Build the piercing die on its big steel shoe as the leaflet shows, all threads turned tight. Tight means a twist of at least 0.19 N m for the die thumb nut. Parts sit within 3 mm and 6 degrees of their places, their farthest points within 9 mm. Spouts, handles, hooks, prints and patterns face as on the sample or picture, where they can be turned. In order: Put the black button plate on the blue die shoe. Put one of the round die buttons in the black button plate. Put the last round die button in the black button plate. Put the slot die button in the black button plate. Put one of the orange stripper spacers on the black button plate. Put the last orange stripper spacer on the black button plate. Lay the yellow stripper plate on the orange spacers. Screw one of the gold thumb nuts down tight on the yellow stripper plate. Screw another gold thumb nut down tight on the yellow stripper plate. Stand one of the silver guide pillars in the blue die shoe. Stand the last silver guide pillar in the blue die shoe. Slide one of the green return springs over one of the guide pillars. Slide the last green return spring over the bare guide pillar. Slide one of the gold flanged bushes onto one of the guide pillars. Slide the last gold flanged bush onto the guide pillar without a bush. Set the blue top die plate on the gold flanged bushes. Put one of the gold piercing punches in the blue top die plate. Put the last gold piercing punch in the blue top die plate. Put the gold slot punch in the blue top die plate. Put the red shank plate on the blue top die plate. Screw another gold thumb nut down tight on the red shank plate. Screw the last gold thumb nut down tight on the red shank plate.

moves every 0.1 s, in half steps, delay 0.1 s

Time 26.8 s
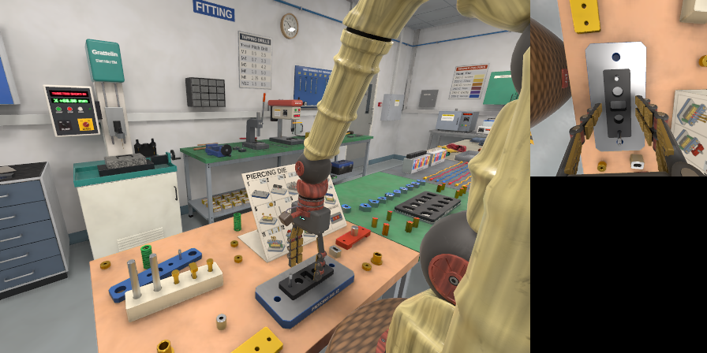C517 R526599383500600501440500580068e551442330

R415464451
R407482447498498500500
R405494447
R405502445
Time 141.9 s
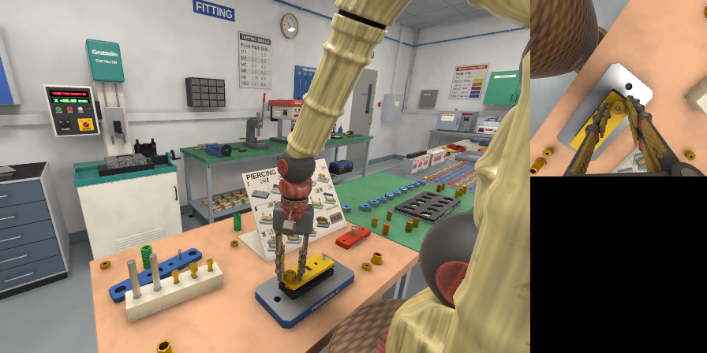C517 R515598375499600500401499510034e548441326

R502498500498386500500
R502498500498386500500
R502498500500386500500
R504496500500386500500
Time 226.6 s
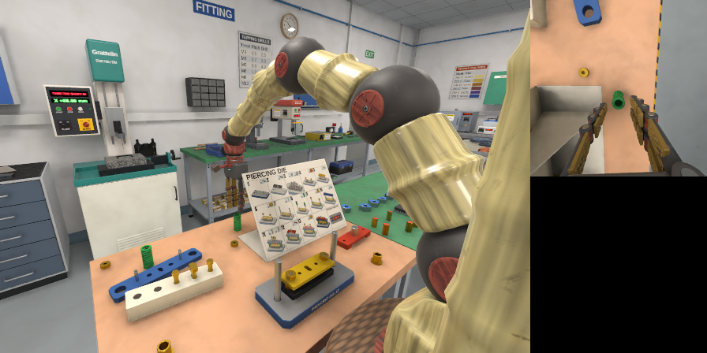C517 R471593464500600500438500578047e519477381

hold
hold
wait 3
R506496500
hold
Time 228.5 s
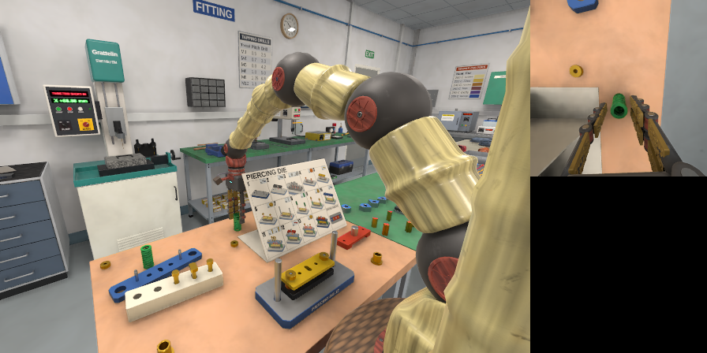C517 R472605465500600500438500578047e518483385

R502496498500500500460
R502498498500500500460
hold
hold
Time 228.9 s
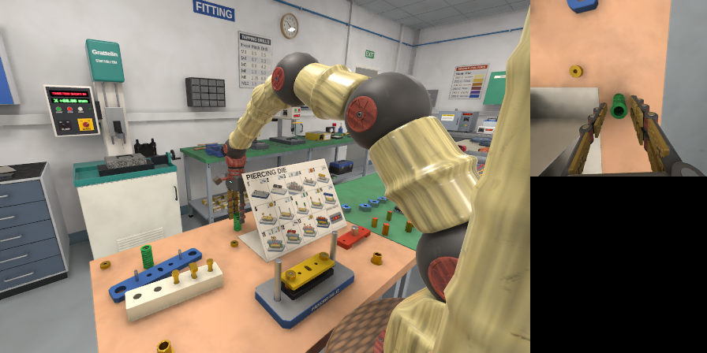C517 R472605465500600499438501578045e518483385

R502496500500500502460
R502496500500500502465
hold
R504496498
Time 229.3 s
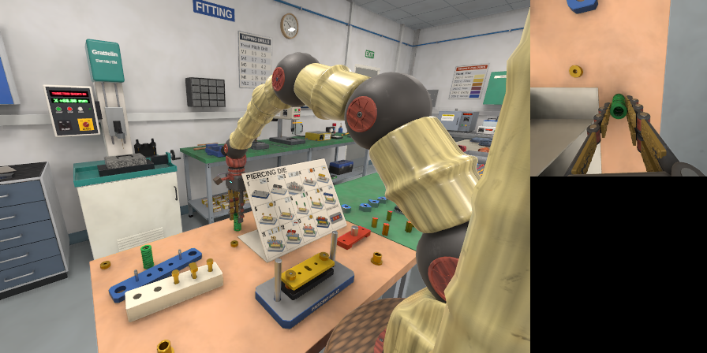C517 R472605465500600499438500578029e518483385

hold
hold
hold
R502474500
R500450498
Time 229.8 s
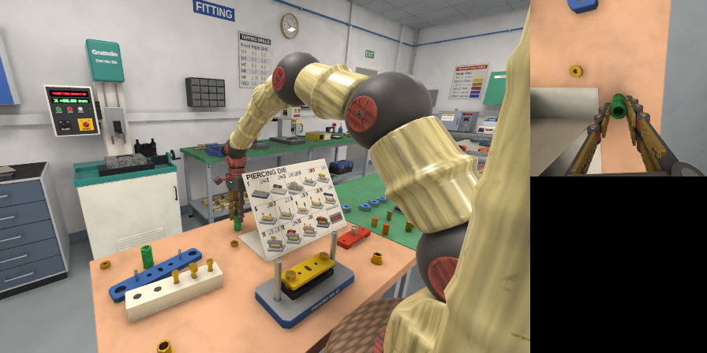C517 R472605465500600499438500578029e518483385

R492420494502500500500
R481406485
R458412472
R441432457
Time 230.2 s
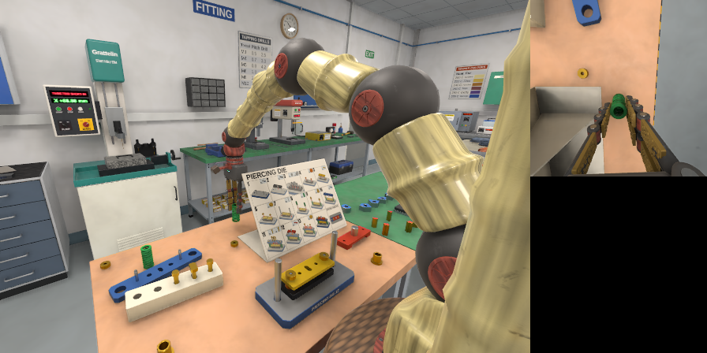C517 R470591464500600500438499578029e519476380

R450452433
R475462413
R512468401
R540468401498502502500
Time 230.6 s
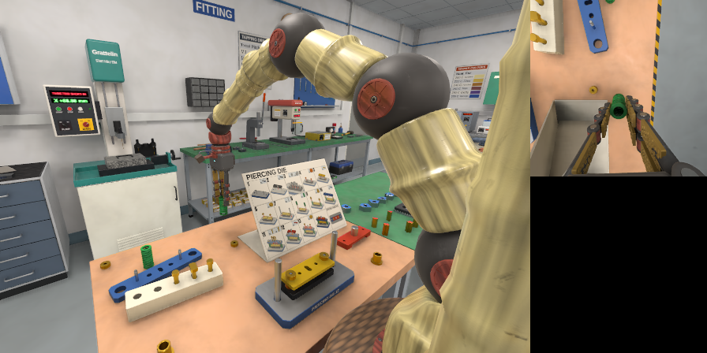C517 R460581451500600500438500578029e517468371

R557472407
R561476410
R561478412
R561478412
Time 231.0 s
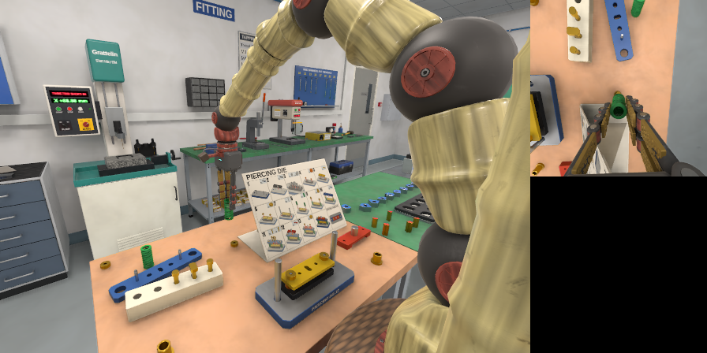C517 R470575431499600501438499579029e526454356

R561476410
R563474410498502498500
R561476408
R559476408
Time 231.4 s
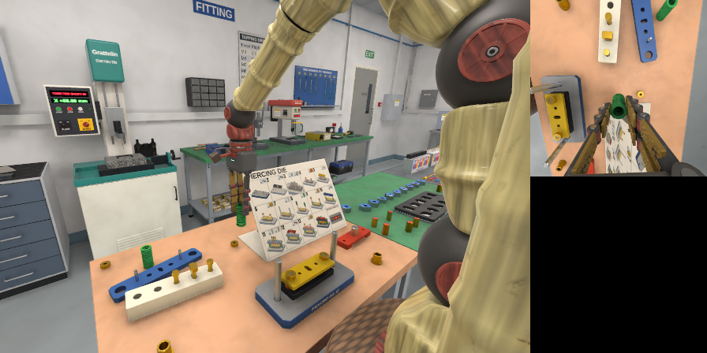C517 R483571412499600501439499579029e536444341

R555476409
R555476407
R553478405498502500500
R553478405
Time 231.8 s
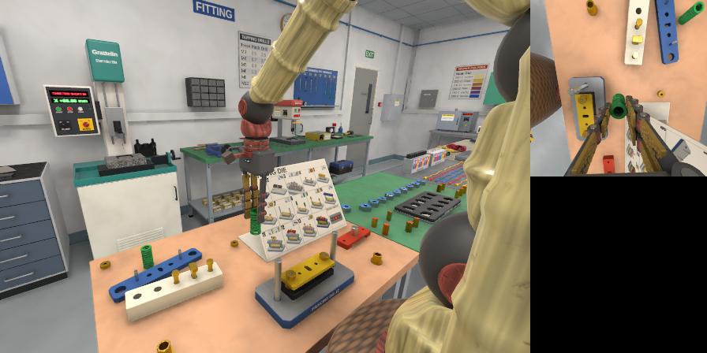C517 R494567393499600501439499579029e548438324

R551480407
R547486413
R536500432
R523512457
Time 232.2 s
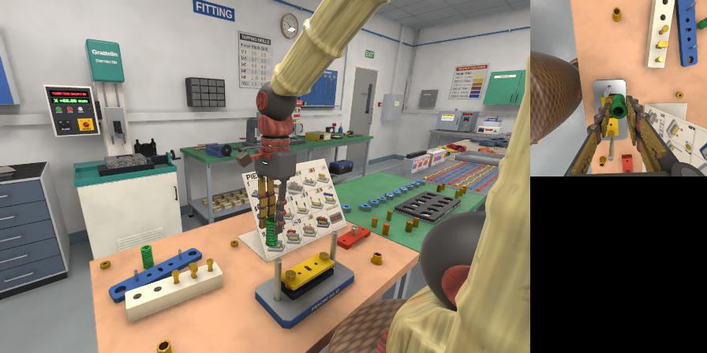C517 R505564374499600501440499580029e560435307

R511516481
R504512496
hold
hold
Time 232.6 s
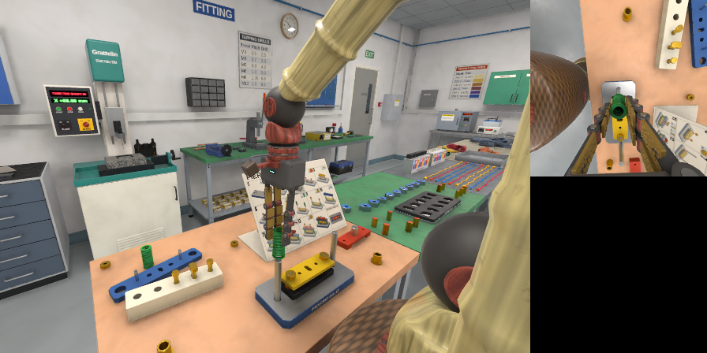C517 R507567368500600500440500580029e562435305

hold
hold
hold
hold
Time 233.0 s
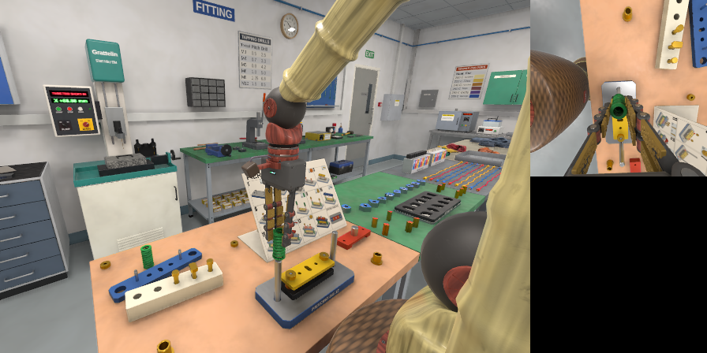C517 R508567368499600500440500580029e562435305

hold
hold
R502502500
R500508500
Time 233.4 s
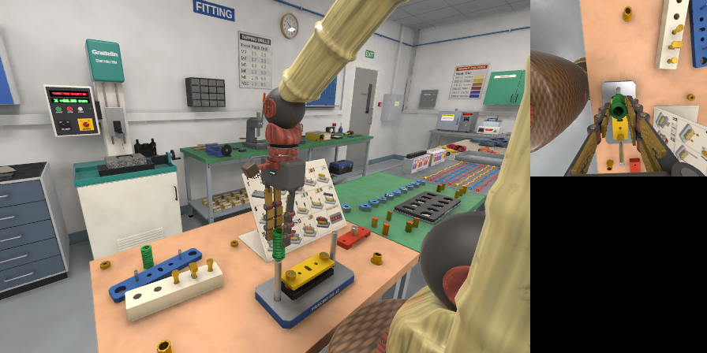C517 R507567368500600500440500580029e562435305

R500510500
R502510500
R502518498
R502526498
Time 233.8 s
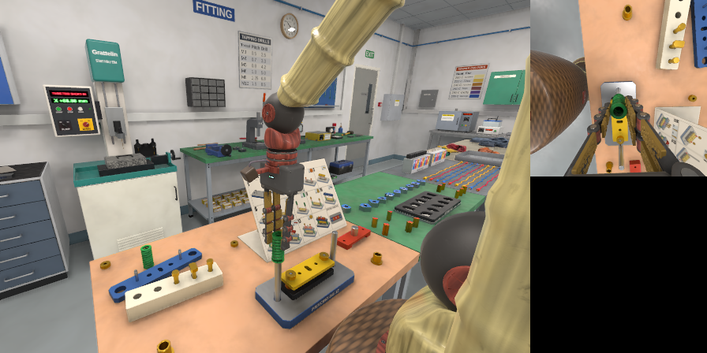C517 R507570369500600500440500580029e561435307

R502534500
R502540500
R502542500
R502540500
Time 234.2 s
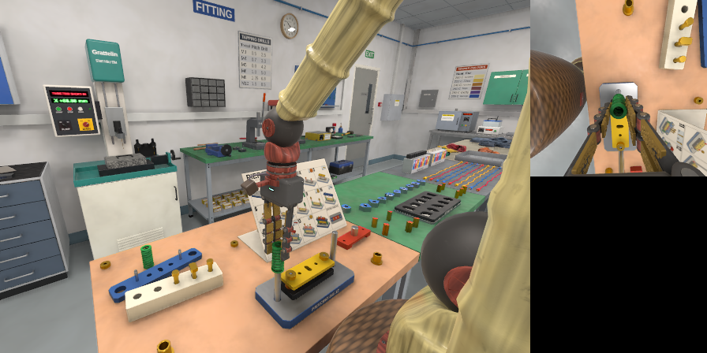C517 R507578368500600499440500580029e557437311

R502540498
R502540498
R502540500
R502540500
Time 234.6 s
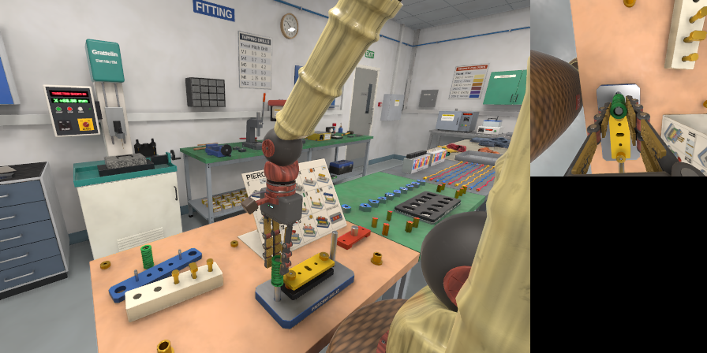C517 R507587368500600500440500580029e552439317

R502538500
R502534500
R502524500
R502514500
